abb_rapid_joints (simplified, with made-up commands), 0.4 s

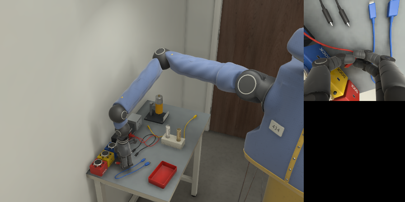R joints 29 86 -49 108 -75 -16 28, 500 -691 5, -2 -10 -99, 14 98 -11, 0, tips 0 -9 158, 15 6 159, -15 6 160. Torso joints 747. Base. Camera 1133 431 1243, -50 -67 -54, -79 61 -2
MoveAbsJ [29.2,85.6,-49.4,108.2,-75.0,-15.6,28.4], v10, fine, tool0;
g_MoveTo 0.0;
Set_thumb [0.0,-9.5,157.7];
Set_index [15.2,6.1,159.0];
Set_middle [-15.2,6.4,159.6];
Set_torso [746.5];
Set_base [0.0,0.0,0.0];

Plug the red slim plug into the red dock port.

MoveAbsJ [30.5,86.6,-48.0,109.8,-77.7,-14.2,29.8], v80, fine, tool0;
g_MoveTo 0.3;
Set_thumb [0.0,-7.9,156.9];
Set_index [15.2,5.7,159.3];
Set_middle [-15.2,3.3,158.7];
Set_base [0.1,-0.1,0.0];
